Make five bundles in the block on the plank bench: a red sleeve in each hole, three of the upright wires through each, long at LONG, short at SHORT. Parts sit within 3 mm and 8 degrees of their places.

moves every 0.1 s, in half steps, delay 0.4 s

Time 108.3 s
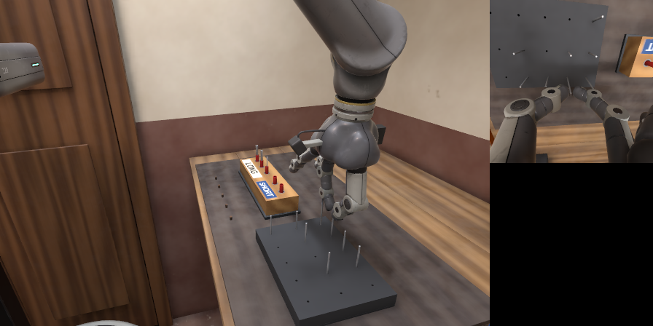C524 R538573364497599512475488596004t500485675i530624657m500512678r470624657e467439350

R498440502t500505497i500493506m500490495r500493506
R497420506i500492506r500492506
R491410521t500507497i500492506m500491496r500492506
R483414539i500492506r500492506
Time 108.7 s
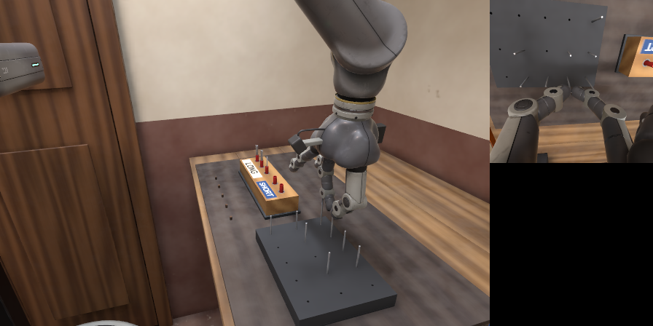C524 R538572364497599512475488596000t500487676i530624657m500510679r470624657e466438350

R472434564i500492505r500492505
R465460585t500506498i500492505r500492505
R463486596i500492505r500492505
R461504596i500492505r500492505
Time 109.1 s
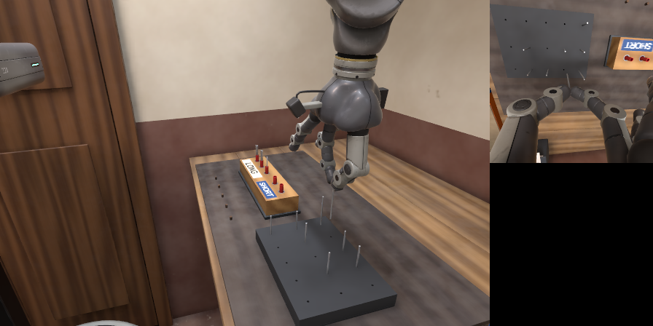C524 R537556366498599512475488596000t500487675i530616664m500508678r470616664e461426351

R458516594i500492504r500492505
R458518594i500491504r500492504
R458520594
R460520594
